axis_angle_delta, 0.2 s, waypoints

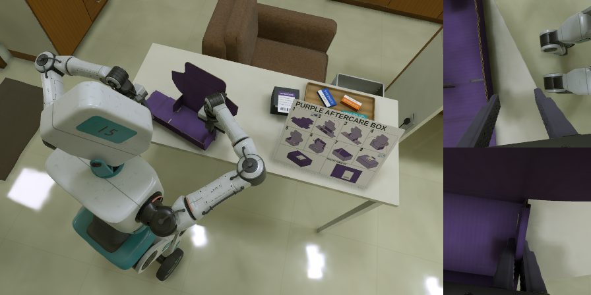R 475 -113 26, 0 0 -100, 6 -100 0, 9. L 330 143 79, 3 -25 -97, -100 -7 -1, 60. Base. Camera -35 -457 1165, 38 22 -90, 59 -81 5

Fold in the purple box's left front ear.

right position: 0.0 0.0 0.0; rotation: 0.99 -0.15 0.03 0.1; gripper: 0.1
left position: 1.2 0.4 -3.0; rotation: 0.35 0.92 -0.19 0.6
base: 0.0 0.0 0.0
